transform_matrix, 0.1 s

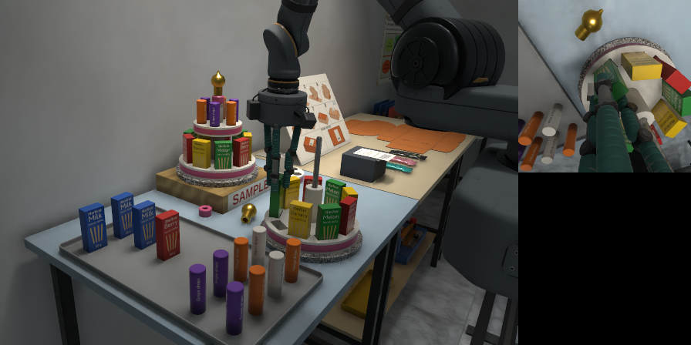R 539 -135 122, 1 -1 -100, 34 -94 1, 26. Base. Camera 103 573 447, 53 -77 -34, -82 -58 4
matrix: 0.941 0.338 0.009 0.539 0.339 -0.941 -0.009 -0.135 0.005 0.011 -1.000 0.122; gripper: 0.026
base: 0.000 0.000 0.000

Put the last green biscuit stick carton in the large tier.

matrix: 0.941 0.338 0.010 0.539 0.338 -0.941 -0.011 -0.135 0.006 0.013 -1.000 0.116; gripper: 0.023
